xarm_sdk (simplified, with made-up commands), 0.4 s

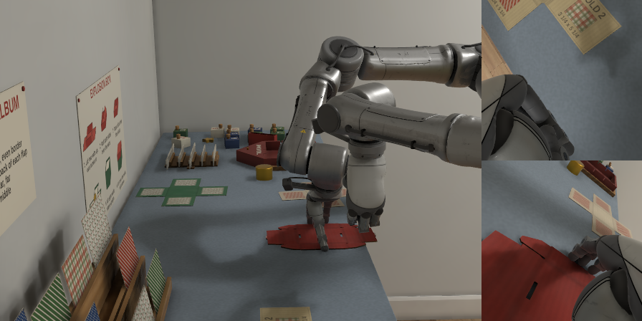R 536 19 -1, 0 -2 -100, -1 -100 2, 104, tips 6 -33 120, 26 132 122, 8 135 121, -11 131 120. L 489 258 127, 0 -66 -76, 1 -76 66, 0, tips 22 -48 87, 19 -52 135, 7 -47 80, -11 -43 71. Base. Camera 667 1537 591, 2 -97 -26, -100 -2 -3
right.set_servo_cartesian([536.2, 18.8, -1.1, 179.0, 0.1, -0.3])
right.set_gripper_position(850)
right.move_thumb(6.3, -33.0, 119.6)
right.move_index(25.8, 131.7, 122.0)
right.move_middle(8.4, 134.7, 120.7)
right.move_ring(-10.8, 130.8, 120.4)
left.set_servo_cartesian([488.8, 258.1, 126.6, 139.0, 0.2, 0.5])
left.set_gripper_position(0)
left.move_thumb(22.5, -47.8, 87.2)
left.move_index(18.7, -51.9, 134.6)
left.move_middle(6.7, -47.0, 80.1)
left.move_ring(-10.9, -43.1, 71.3)
base.move(0.0, 0.0, 0.0)

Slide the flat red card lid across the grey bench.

right.set_servo_cartesian([534.3, 20.6, -9.3, 179.0, 0.3, -0.3])
right.move_thumb(6.0, -26.8, 122.7)
right.move_index(24.8, 126.7, 124.6)
right.move_middle(7.0, 130.1, 123.0)
right.move_ring(-11.2, 128.3, 121.7)
left.set_servo_cartesian([489.7, 258.6, 125.9, 139.0, 0.2, 0.5])
left.move_thumb(22.8, -48.2, 86.7)
left.move_index(18.4, -51.9, 134.1)
left.move_middle(6.7, -47.0, 80.0)
left.move_ring(-10.9, -43.1, 71.2)
base.move(-34.2, 0.0, 0.0)
